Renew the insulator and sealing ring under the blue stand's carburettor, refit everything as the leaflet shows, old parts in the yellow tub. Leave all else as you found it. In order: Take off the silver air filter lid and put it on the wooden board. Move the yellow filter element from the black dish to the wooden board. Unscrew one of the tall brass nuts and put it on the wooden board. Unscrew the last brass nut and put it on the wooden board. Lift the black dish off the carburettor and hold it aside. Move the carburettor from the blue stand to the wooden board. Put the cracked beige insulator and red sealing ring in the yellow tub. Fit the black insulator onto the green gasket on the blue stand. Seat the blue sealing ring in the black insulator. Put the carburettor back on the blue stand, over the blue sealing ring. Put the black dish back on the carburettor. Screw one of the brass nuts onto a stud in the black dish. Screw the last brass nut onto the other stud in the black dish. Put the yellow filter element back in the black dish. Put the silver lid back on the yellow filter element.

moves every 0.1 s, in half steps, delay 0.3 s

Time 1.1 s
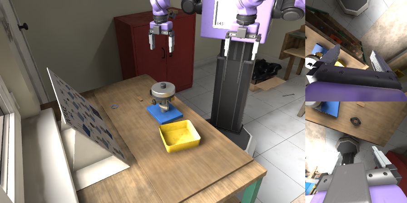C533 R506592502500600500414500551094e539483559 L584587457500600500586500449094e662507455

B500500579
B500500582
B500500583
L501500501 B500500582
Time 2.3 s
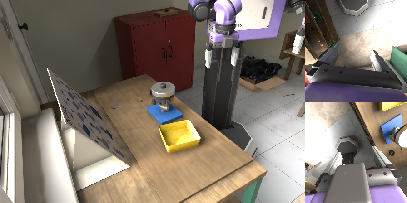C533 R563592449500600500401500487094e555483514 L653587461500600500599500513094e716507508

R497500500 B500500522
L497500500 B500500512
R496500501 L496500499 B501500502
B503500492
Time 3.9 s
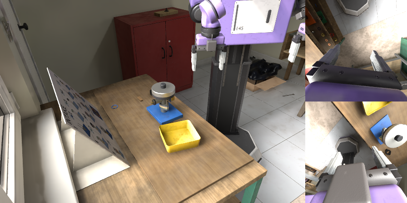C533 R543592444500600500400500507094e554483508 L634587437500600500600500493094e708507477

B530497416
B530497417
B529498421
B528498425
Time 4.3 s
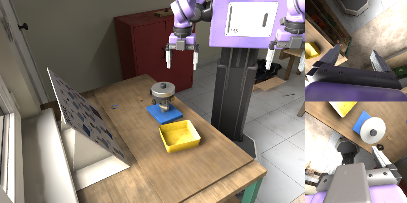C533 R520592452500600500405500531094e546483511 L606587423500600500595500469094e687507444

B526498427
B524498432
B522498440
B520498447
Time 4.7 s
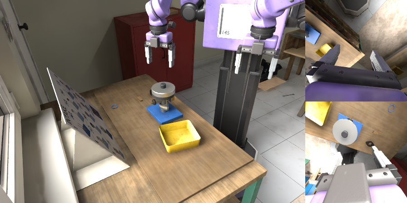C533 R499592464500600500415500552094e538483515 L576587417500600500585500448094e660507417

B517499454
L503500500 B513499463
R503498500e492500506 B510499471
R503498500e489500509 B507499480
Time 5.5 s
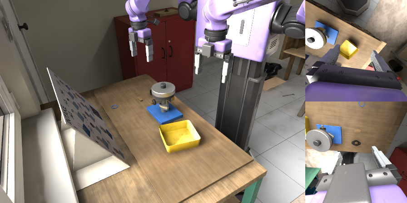C533 R481592482500600500430500572094e530483524 L543587417500600500570500428094e621507396

hold
hold
R499502501 L497500500500500500460 B500500500
R490508510 L486504509500500500460
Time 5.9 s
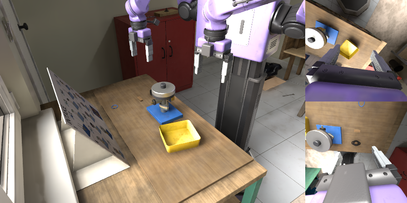C533 R481592482500600500431500572094e528483526 L544586417500600500570500428094e621507395

R476516521 L469510520500500500463
R455528540 L444520537
R437540555 L421526551
R427548565 L404532563
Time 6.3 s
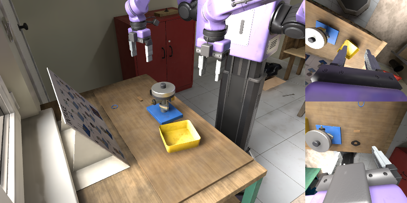C533 R480592483500600500430500572094e527483527 L542587418500600500569500428054e620507395

R428548567 L397534567
R439540555 L397534570
R455530543 L398534568
R475516526 L401534565500498503500e398532557
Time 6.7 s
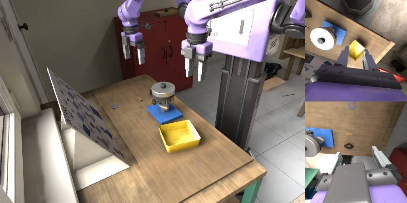C533 R470599492501600500431501572094e519485528 L529591426501600500570499428042e606509398

L405532561
R497502503 L422526553
L441520540
L466510523
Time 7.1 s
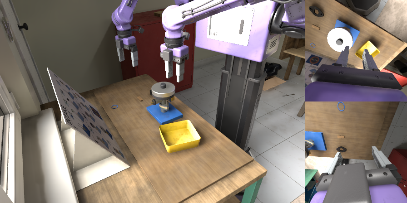C533 R462604499500600500431500572094e512488530 L512597438501600500570499429042e587514406

hold
L496500501
hold
hold
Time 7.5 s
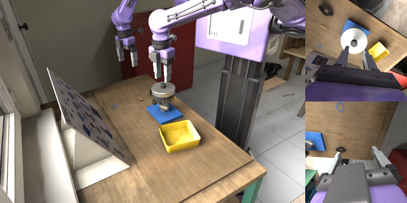C533 R462604499500600500431500572094e511488530 L502600444500600500570500429042e576519414

hold
L503508511
L506516520
L506534523
L503546514
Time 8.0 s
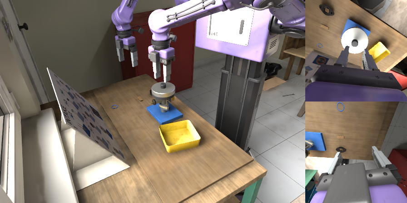C533 R462604499500600500431500572094e511488530 L502600445500600500570500429042e576519414

L501554504
L500552500
L501536499
L500518500
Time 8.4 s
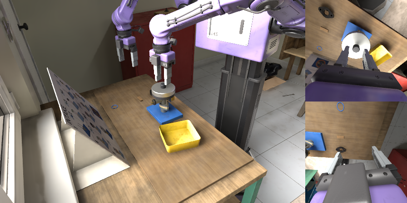C533 R462604499500600500431500572094e511488530 L503606448500600500570500429042e574521415

hold
hold
hold
L500502500
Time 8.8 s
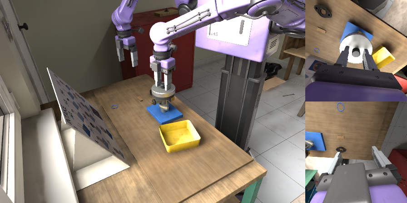C533 R462604499500600500431500572094e511488530 L503612448500600500570500429042e573524414

L500498500
hold
L500498500500500500460
L500498500500500500460
L500498500500500500463
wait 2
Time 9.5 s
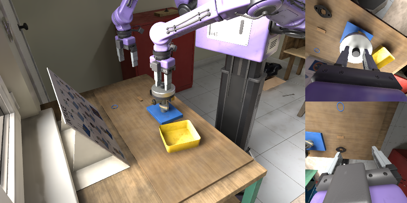C533 R462604499500600500431500572094e511488530 L503612448500600500570500429037e573524414

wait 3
L501496499
hold
hold
L501478499
L501458499
L504436499e517464506
L507432496
L513438484
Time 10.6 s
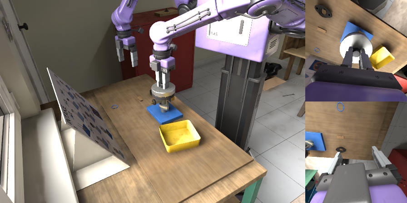C533 R462604499500600500431500572094e511488530 L503610447500600500570500429023e573524414

L524456467
L541482442
L556504421
L569518405
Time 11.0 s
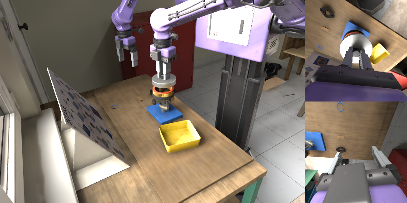C533 R462604499500600500431500572094e511488530 L504599446500600500570500429023e577518414

L576524398e575494439
L579526395e579496443
L577526394e580500447
L579528392e580506450
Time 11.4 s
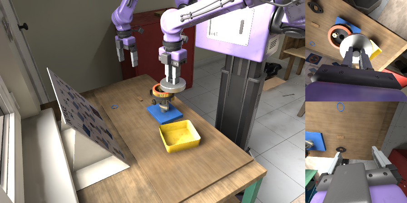C533 R462604499500600500431500572094e511488530 L513599432499600500570501429023e586515406

L579528392e580508456
L579528392
L577530394
L576536395
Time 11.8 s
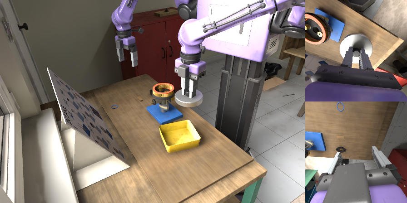C533 R462604499500600500431500572094e511488530 L527604414499600500570500429023e600515396

L573546398
L566562408
L556578421
L541596445
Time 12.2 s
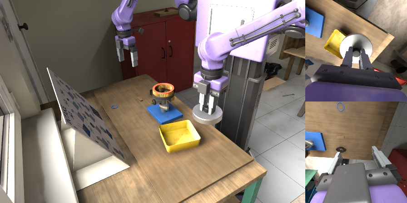C533 R462604499500600500431500572094e511488530 L540610396499600500570501429023e614518389

L524608465
L511606483
L503592494
L500570500
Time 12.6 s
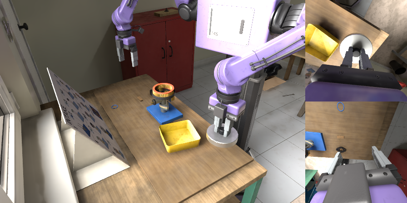C533 R462604499500600500431500572094e511488530 L549624383500600500570500429023e621525385

L501550501
L501528501
hold
hold
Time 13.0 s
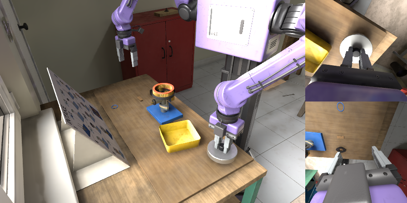C533 R462604499500600500431500572094e511488530 L549639382500600500570500429023e617533382

hold
hold
L500500500
hold
L500502500
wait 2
L499500501500500500517
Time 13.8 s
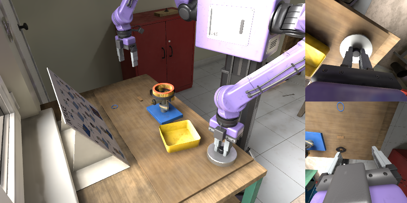C533 R462604499500600500431500572094e511488530 L550642382500600500570500429023e616535382

hold
hold
L500500500
hold
hold
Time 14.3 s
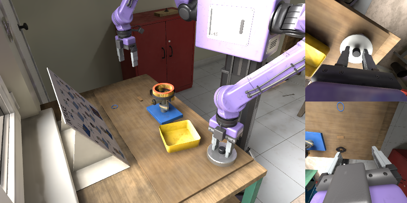C533 R462604499500600500431500572094e511488530 L549642382500600500570500429040e616535382

L500482500
L500462500
L497440506500498500500
L493430516500492500488
L482432535500484500500e496458516
L469440557500476500500
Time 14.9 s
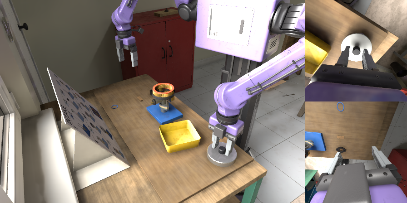C533 R462604499500600500431500572094e511488530 L549638382500600500570500429040e617534382

L456452578501468499500
R499500501 L448458592501460499500
L444460602501456499500
L444460605500454500500
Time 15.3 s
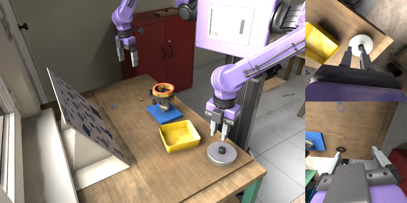C533 R462604499500600500431500572094e511488530 L546627388499600500577500436028e617527384

L442460606500454500500
L442462606500454500500
L442462606501456501500
L444462605501456501500
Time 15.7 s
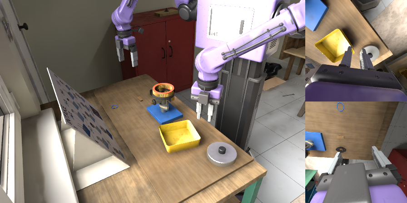C533 R462604499500600500431500572094e511488530 L537620405500600500591499458028e608522389

L442460603501456501500
L442460603501454501500
L442462603500454500500e435484560
L445464601500456500500e438484562
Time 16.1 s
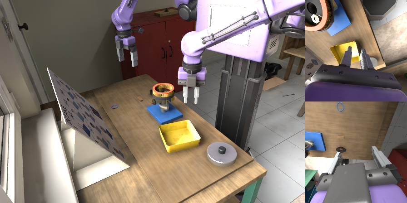C533 R462604499500600500431500572094e511488530 L527613423500600500599500484028e597519395

L452470591500462500500
L461478574501470501500
L473498550501480501500
L486514528501488501500
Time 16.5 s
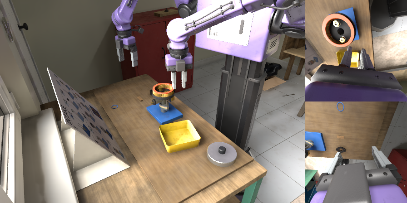C533 R462604499500600500431500572094e511488530 L517607441501600499599499510028e586517405

L493518513
hold
hold
hold
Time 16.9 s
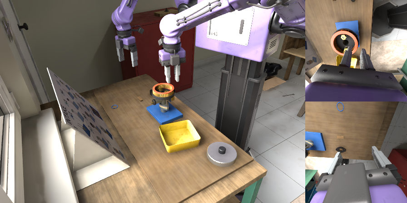C533 R462604500500600500431500572094e511488530 L513606450501600500597499523028e579517411

L500516500
L500534500
L500548500
L500548500
L500532500
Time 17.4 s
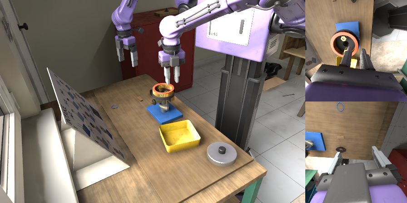C533 R462604500500600500431500572094e511488530 L512608450500600500597500523028e579518411

L500516500
hold
hold
L500500500500498500472
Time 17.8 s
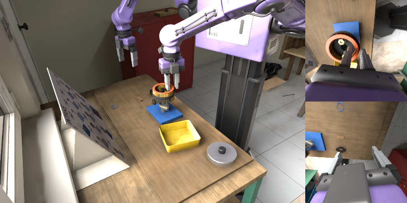C533 R462604499500600500431500572094e511488530 L512615450500600500597499523028e576522411

hold
hold
hold
hold
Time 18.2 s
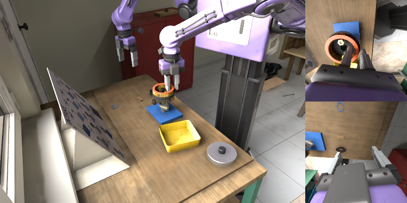C533 R462604499500600500431500572094e511488530 L512616450500600500597500523026e576522411

hold
L500480500
L501460499
L501440493
L504434487
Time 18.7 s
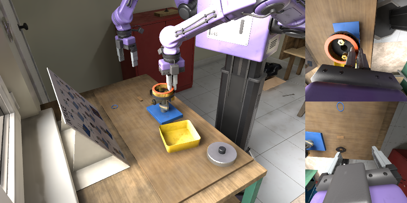C533 R462604499500600500431500572094e511488530 L512616450500600500597500524011e576522411

L507450467
L513474445e532482479
L518504414
L522522390
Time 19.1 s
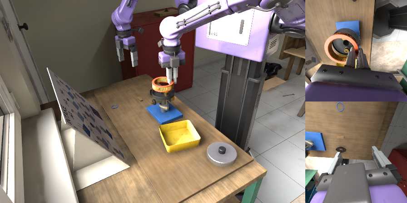C533 R462604500500600500431500572094e511488530 L512606449500600500597500524011e579519411

L525534375
L526538368
L526540368
L526540368
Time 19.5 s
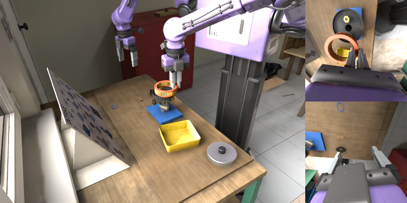C533 R462604500500600500431500572094e511488530 L515607434500600501597500524011e585517405

L526540368
L526540368
L526540366
L528540367e525530474
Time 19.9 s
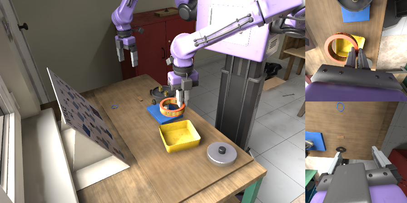C533 R462604499500600500431500572094e511488530 L520613411500600501597500524011e593522396

L526544368
L524550377
L521562397
L515574422
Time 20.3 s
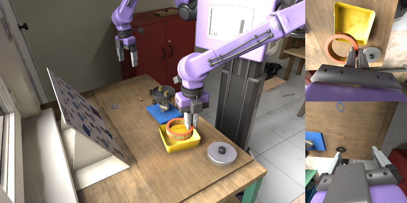C533 R462604499500600500431500572094e511488530 L524620388500600501597500524011e599527390

L510582453
L503582480
L500570497
L499552501
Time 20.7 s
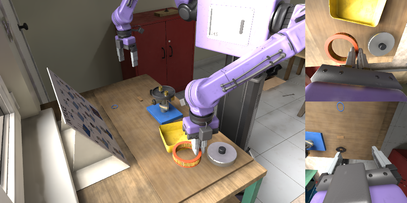C533 R462604499500600500431500572094e511488530 L527631371501600501597499524011e600536387

L500530500499500501500
hold
hold
hold
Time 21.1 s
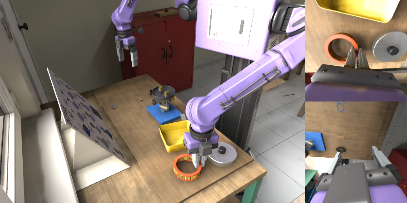C533 R462604499500600500431500572094e511488530 L528643370500600500597499524011e597544386

L500500503500500500515
hold
hold
hold
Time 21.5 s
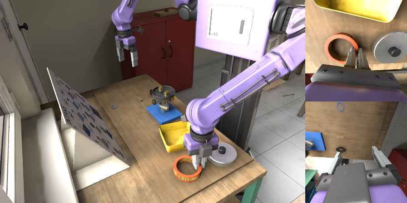C533 R462604499500600500431500572094e511488530 L528644370500600500597500524013e597545386

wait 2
L500480500
L500460500500502500500
L497436506500504500500
L494426517500510500500
L486432542500522500500
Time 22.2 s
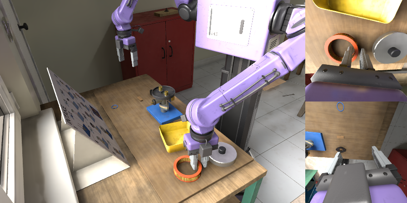C533 R462604499500600500431500572094e511488530 L528643370500600500597500524026e597544386

L480444568500534500500
L472456591500546500500
L469462605501554499500e475464523
L466464613501558499500
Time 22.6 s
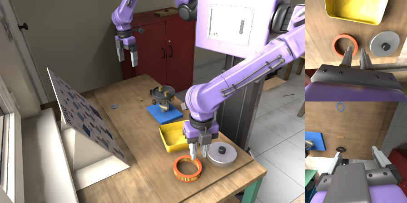C533 R462604499500600500431500572094e511488530 L527632373500600500598500518026e599537387

L465464615500560500500
L465464618500560500500
L464464616500560500500
L466464616501558499500
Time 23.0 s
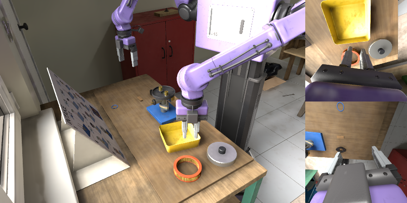C533 R462604499500600500431500572094e511488530 L522625389500600500599500488026e596531390

L465464615501558499500
L465464615500560500500
L465464615500560500500
L466466613500558500500
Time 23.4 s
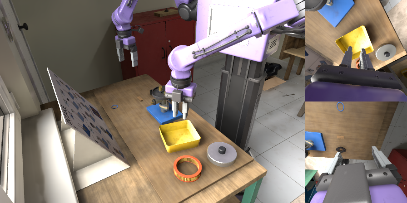C533 R462604499500600500431500572094e511488530 L516619409500600500589500454026e590527395

L468468609500556500500
L472472591500546500500
L480478568501536501500
L489488540
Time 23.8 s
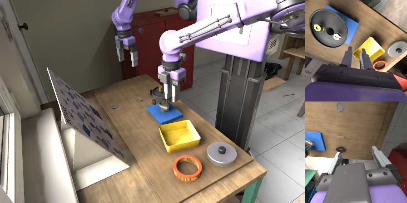C533 R462604499500600500431500572094e511488530 L510613429500600499568500426026e582524403

hold
L499498504500502500500
Le499494507
hold
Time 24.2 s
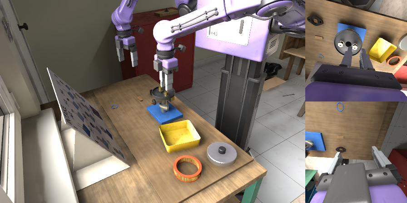C533 R462604500500600500431500572094e511488530 L506609442500600500549500413026e577524409

hold
hold
hold
L500516497
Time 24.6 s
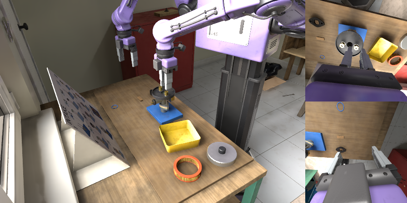C533 R462604499500600500431500572094e511488530 L506608443500600500548500412026e577523410

L500530497
L501542499
L501540499
L500528500
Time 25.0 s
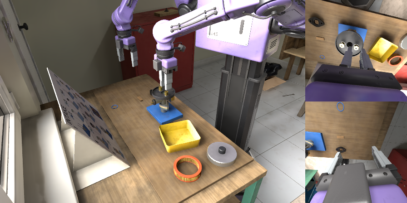C533 R462604499500600500431500572094e511488530 L506610442500600500548500412026e577523410

L500514500
hold
hold
L501500501500500500474
